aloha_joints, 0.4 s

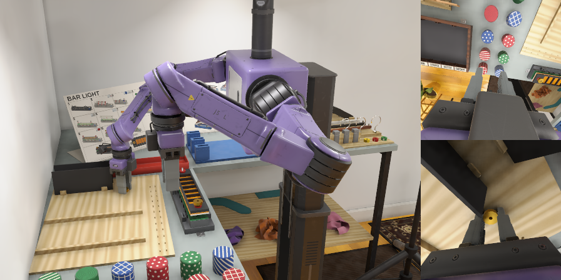R joints 79 35 74 93 -78 -81 -69, 493 -136 843, 0 0 -100, -45 -89 0, 27. L joints 146 101 58 124 -21 -151 97, 350 420 1132, 0 0 -100, 10 -99 0, 32. Torso joints 819. Base. Camera 378 1251 1540, -13 -93 -36, -99 14 -1
[2.543, 1.760, 1.013, 2.169, -0.369, -2.641, 1.685, 0.34, 1.384, 0.619, 1.288, 1.624, -1.356, -1.413, -1.208, 0.28, 0.819, 0.000, 0.000, 0.000]

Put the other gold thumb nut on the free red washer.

[2.543, 1.761, 1.014, 2.170, -0.368, -2.642, 1.686, 0.34, 1.405, 0.631, 1.289, 1.651, -1.340, -1.430, -1.206, 0.00, 0.819, 0.000, 0.000, 0.000]
